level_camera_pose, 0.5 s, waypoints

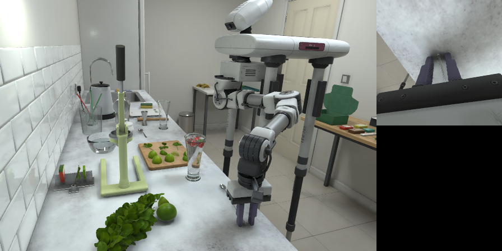R 183 464 601, 1 100 0, -98 1 -19, 25. Base. Camera 1376, 1 30 96, 100 -4 0
R546616400501600500402501481025 B500500500

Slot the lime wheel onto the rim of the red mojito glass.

R546608400501600500402501481040
